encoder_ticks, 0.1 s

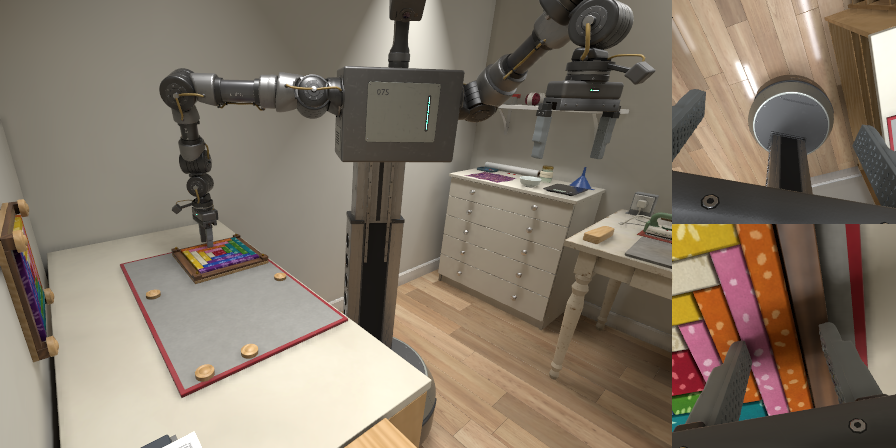R joints 22 97 -129 102 18 -5 -38, -23 -633 47, 1 0 -100, -85 -53 -1, 52. L joints 129 12 -127 79 -72 43 151, 589 183 469, 0 0 -100, 0 -100 0, 110. Torso joints 859. Base. Camera 1197 -325 562, -93 12 -35, 12 99 3
2296,3148,577,3212,2249,1989,1616,52,3517,2185,605,2944,1232,2532,3765,110,859,0,0,2048

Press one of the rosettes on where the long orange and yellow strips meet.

2297,3151,579,3213,2247,1989,1615,52,3518,2186,605,2944,1232,2531,3765,110,859,0,0,2048
